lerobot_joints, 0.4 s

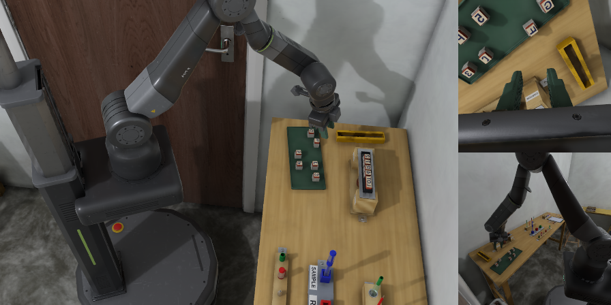R joints -2 48 85 -2 32 -128, 638 -51 117, 26 -1 -96, 73 66 20, 31. Torso joints 508. Base. Camera 84 -934 1274, 16 60 -78, 96 -27 -1
{"j1.pos": -1.7, "j2.pos": 47.9, "j3.pos": 85.2, "j4.pos": -1.5, "j5.pos": 31.6, "j6.pos": -128.3, "grip.pos": 28, "t1.pos": 508.2, "forward.pos": 0.0, "left.pos": 0.0, "turn_left.pos": 0.0}

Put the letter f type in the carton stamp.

{"j1.pos": -5.1, "j2.pos": 47.8, "j3.pos": 92.8, "j4.pos": -6.1, "j5.pos": 20.1, "j6.pos": -137.2, "grip.pos": 28, "t1.pos": 508.1, "forward.pos": -0.1, "left.pos": 0.1, "turn_left.pos": 0.0}
